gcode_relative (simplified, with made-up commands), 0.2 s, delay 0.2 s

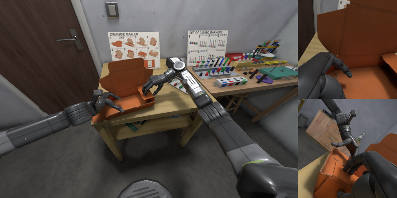R 579 -125 867, -9 48 -87, -17 85 49, 45, tips 15 17 124, 24 76 125, 6 77 125, -10 40 64, -22 40 56. L 562 52 848, 21 -71 -67, -97 -25 -5, 96, tips 29 38 104, 21 -65 126, 3 -131 119, -15 -131 110, -36 -119 90. Base. Head -12 36. Camera 158 -18 1267, 68 -17 -71, -21 -98 3

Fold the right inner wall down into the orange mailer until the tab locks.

T1 G91 G1 X0.0 Y0.0 Z0.0 A0.0 B0.0 C0.0 S45.0
T1 M100 (thumb) 1.0 0.0 0.2
T1 M100 (middle) 0.0 -0.9 -0.1
